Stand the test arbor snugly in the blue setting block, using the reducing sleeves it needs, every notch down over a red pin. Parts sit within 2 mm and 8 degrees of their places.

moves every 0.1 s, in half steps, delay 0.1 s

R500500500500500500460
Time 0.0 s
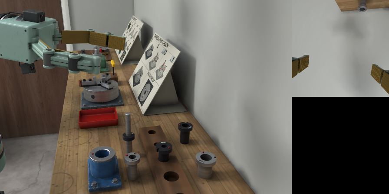C524 R482539397597514483517500598176e372414437

R502502501497498503460
R504504500492496507460
R509508500484492515500
R514514502474486523460
R520520505461478533460
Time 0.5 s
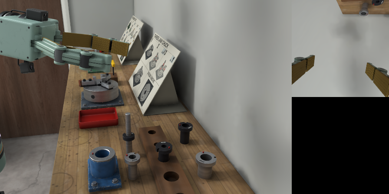C524 R483540397597519486513510599145e371414437

R526526505450472541460
R534532507440464545460
R540538509433458546471
R543546507430454543500
R544548509430452538500
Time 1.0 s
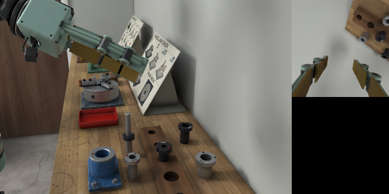C524 R492549399588547497471557577080e368410444

R546550510431448534500
R547550513433446531500
R545550512435444525500
R547552513440442521500
R547552513444438516500
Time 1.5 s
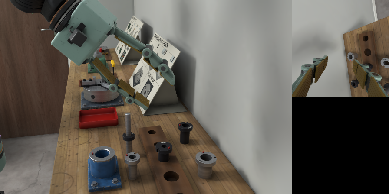C524 R504562403573569502432573505080e378414445

R545554512448438513500
R544552509449436510500
R546552510453434507500
R546554510457430507500
R546554510461430504500
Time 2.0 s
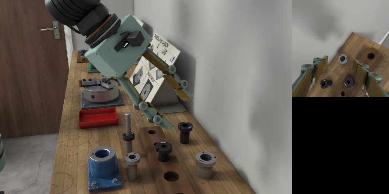C524 R517577406563577508446551433080e394423441

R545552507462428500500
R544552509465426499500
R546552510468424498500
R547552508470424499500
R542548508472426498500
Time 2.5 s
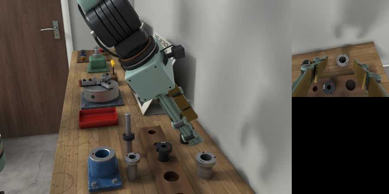C524 R529591409551583522506522403080e410437433

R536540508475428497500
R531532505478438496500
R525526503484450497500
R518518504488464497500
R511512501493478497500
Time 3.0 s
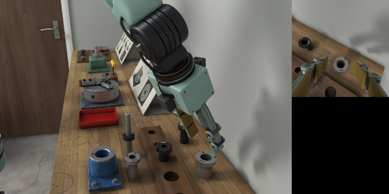C524 R537600410537588531561503420080e424452429

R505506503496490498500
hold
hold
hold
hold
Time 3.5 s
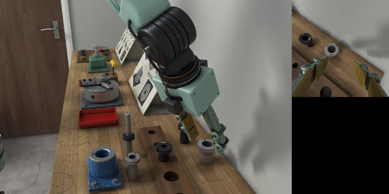C524 R538602410535588531566500425080e427455428

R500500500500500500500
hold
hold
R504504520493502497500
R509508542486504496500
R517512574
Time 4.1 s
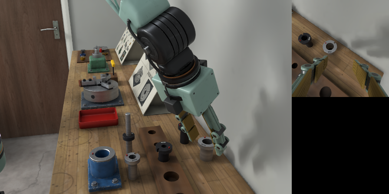C524 R539602411536588530566498425080e427453430

R522518585496500500500
R521520574505496503500
R515516549512494503500
R510520522512496503500
R507526514
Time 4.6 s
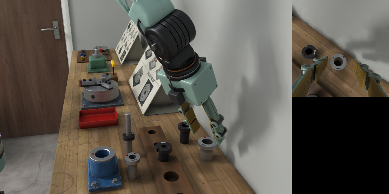C524 R543606429536589529566497425080e431453440

R506528507
R505526503
R504518502
R501512503
hold
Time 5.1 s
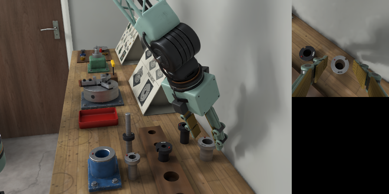C524 R545613431535588532567500426080e435458438

hold
R500500500
hold
R500500500500498500460
R500500500500498500460
R500500500500500500460
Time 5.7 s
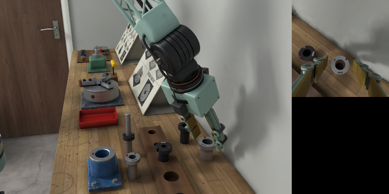C524 R544613432535588532567500426080e435458438

R500500500500502500460
R500500500500500500460
R500500500500500500490
R500498500500500500490
R500484500500500500490
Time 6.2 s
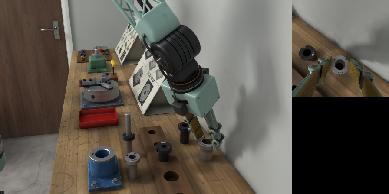C524 R544613432534588532567500426057e435458438

R498464499500502500500
R490430498500510496500
R482406496502520492500
R466402493503534493500
R456422491508546497500
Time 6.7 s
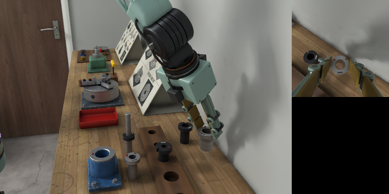C524 R543601431540587529561498421057e427449441

R444456492512560499500
R433480489513572501500
R424494487512578503500
R422498488511580505500
R427502491510572507500
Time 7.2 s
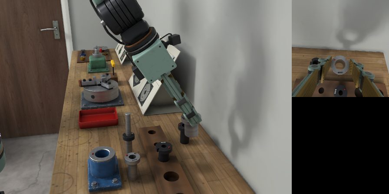C524 R527589428555583509507506400057e409430450

R433504491506564507500
R436506490504560506500
R438504491503560503500
R432508491502562505500
R430508490501568507500
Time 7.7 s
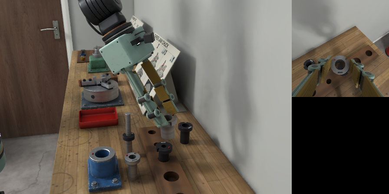C524 R510588424549585481448511415057e401422461

R418510487501580507500
R414506491499582506500
R425504485499582506500
R428506484501584507500
R431506483501586507500
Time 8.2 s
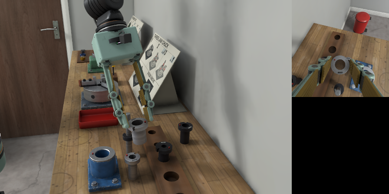C524 R489589420523587456406509468057e402421471

R437506484501584507500
R443506485503582508500
R454504485503570508500
R465504486502556505500
R476504489500540504500
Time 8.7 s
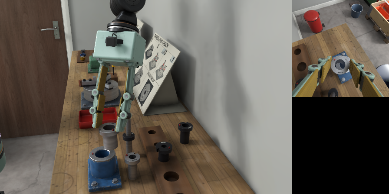C524 R472591416482588457409502541057e411427468

R488502492501526503500
R495500496
hold
R500498500498500499500
hold
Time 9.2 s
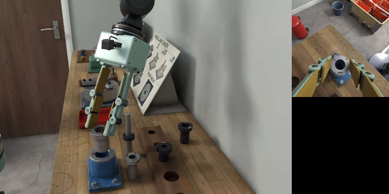C524 R468591414472588463420499559057e414430464

hold
R500506500
R500514500498498499500
R500518500
R500514500
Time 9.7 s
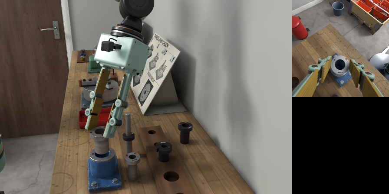C524 R468593414472588462420500559057e415431464

R501518498
R500524500
R500530500
R500530500
R500528500
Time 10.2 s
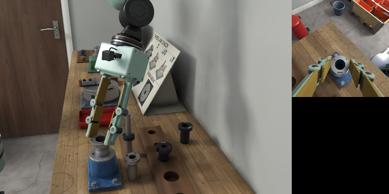C524 R468599414472588461419501559057e418434464

R500526500
R500522500
R502518501
R502512501
R500506500
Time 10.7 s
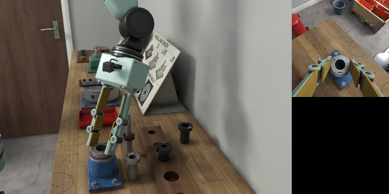C524 R468606414472588461419500559057e423437463

R500502500
hold
hold
R500502500500500500515
hold
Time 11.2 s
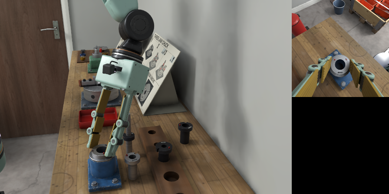C524 R468607414472588461419501559057e423438463

hold
hold
hold
hold
R500492500
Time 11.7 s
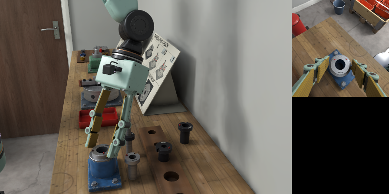C524 R468608414473588461419501559072e423438463

R500476500
R503456503501496498500
R506438507500488496500
R512440512498474495500
R520462518498460495500
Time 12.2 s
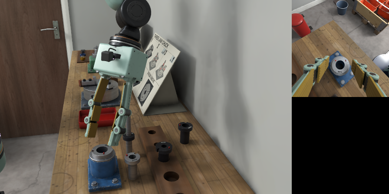C524 R469597415477589460416503554072e417432465

R530486525497444497500
R540496532498428499500
R550498539500418500500
R556500541501414498500
R560500543503412497500
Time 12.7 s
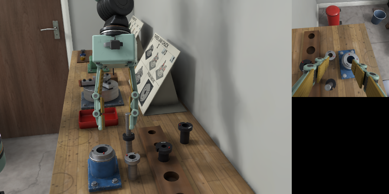C524 R479594423506588453400504495072e407424473

R561500544503412497500
R563500540504414495500
R563500540506416496500
R564500538505418498500
R567502537503418497500
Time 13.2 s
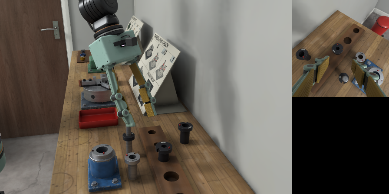C524 R495594434537589472433505426072e401420472

R567506535504418495500
R570506534504416495500
R574510534502416496500
R573516533500416496500
R574520532500418496500
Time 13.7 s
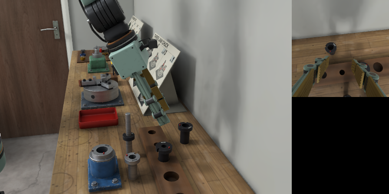C524 R512598445546588505502504400072e407425462

R567524526500420496500
R557524524497430497500
R546520519498442495500
R533514515498458495500
R523510508500474496500
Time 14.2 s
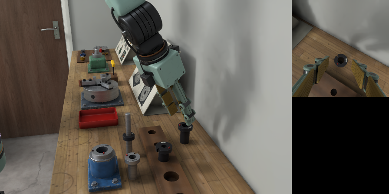C524 R527603453535589529562501421072e421439453

R514504504500486496500
hold
R501502498501500498500
hold
hold
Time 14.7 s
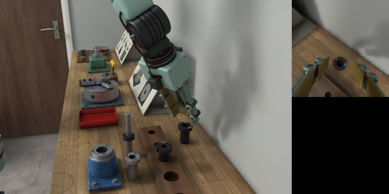C524 R529604454534588532569500428072e425442452

R502506501
R503514503
R505526504
R506532505
R506528505
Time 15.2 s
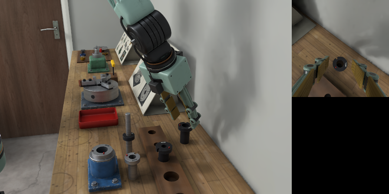C524 R530608454534588532569500427072e427444452

R503520503
hold
R500504500
hold
hold
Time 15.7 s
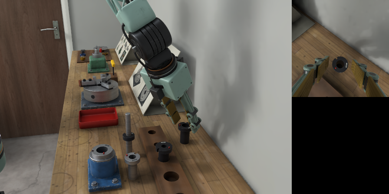C524 R530612455534588532569500427072e429447451

R500498500500500500460
R500498500500500500460
R500500500500500500460
R500502500500500500460
R500500500500500500460
R500500500500500500490
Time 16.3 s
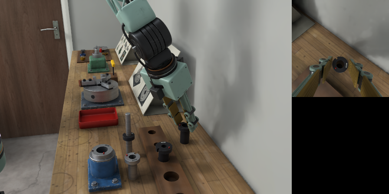C524 R530612455534588532569500427049e429447451

R500496500500500500490
R500482500500500500490
R496460498500504500500
R486422491500514496500
R474392486500526491500
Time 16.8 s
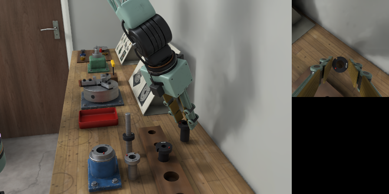C524 R530608455535588532568500427049e427444452

R457386478502544492500
R445406470504558495500
R435444464507572499500
R427472458508582502500
R423494456507588503500
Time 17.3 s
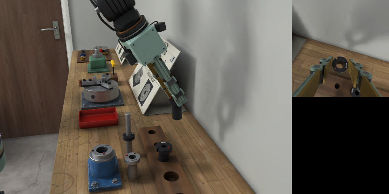C524 R518584448551585515529499404049e402423460

R421502457506588505500
R419506456504588506500
R417512455502588505500
R421512457502588505500
R419514456502590505500
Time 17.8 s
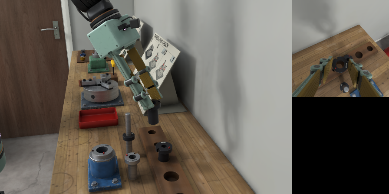C524 R499581435548585478451505413049e391414470

R422512453501592507500
R427512453499592506500
R431514455501592507500
R433514458501588507500
R444512463501576507500
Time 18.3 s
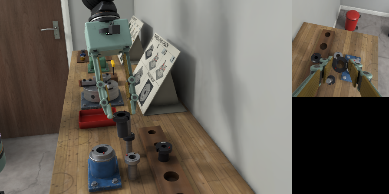C524 R479585422514588454402504478049e396417474

R457512469500562504500
R471508478498544504500
R483506485499526502500
R494500493499512502500
R499500497
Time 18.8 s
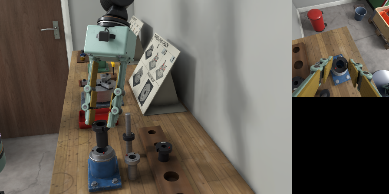C524 R468587414487588455404500528049e404422469

hold
hold
R500506500
R499514502
R500518500498500499500
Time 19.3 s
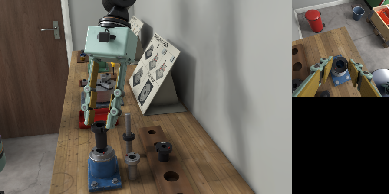C524 R468587414486588455404500530049e405423469

R500516500
R500518500
R500522500
R500530500
R500536500
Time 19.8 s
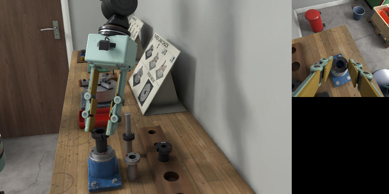C524 R468593414486588454405500530049e409426468

R502538501
R499532502
R499524502
R500518500
R500512500
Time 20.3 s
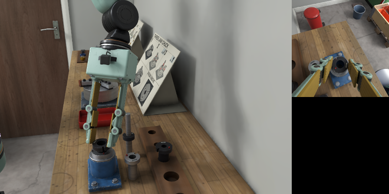C524 R468602414486588454405500530049e415430467

R500508500
R499504502
hold
hold
R500498500
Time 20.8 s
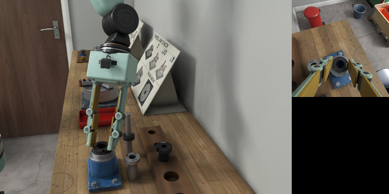C524 R468604414486588454404500530049e416431467

hold
hold
hold
R500500500500500500515
hold
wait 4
